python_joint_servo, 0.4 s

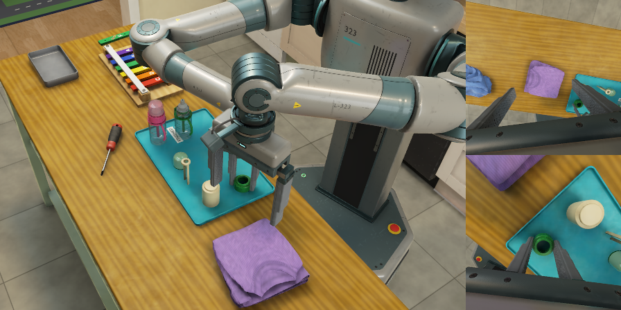R joints 82 33 -91 125 82 -90 -109, 470 -112 20, 0 0 -100, 35 -94 0, 45. L joints 114 12 -98 62 112 -98 50, 703 59 303, 0 0 -100, 0 -100 0, 128. Torso joints 562. Camera 1188 387 1002, -56 -42 -71, -63 77 4
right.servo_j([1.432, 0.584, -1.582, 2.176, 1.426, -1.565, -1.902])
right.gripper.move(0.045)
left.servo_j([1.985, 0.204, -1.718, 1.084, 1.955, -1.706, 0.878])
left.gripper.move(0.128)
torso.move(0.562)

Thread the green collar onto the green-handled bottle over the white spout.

right.servo_j([1.469, 0.589, -1.570, 2.188, 1.469, -1.575, -1.896])
right.gripper.move(0.038)
left.servo_j([1.985, 0.226, -1.703, 1.186, 1.947, -1.654, 0.922])
left.gripper.move(0.088)
torso.move(0.564)
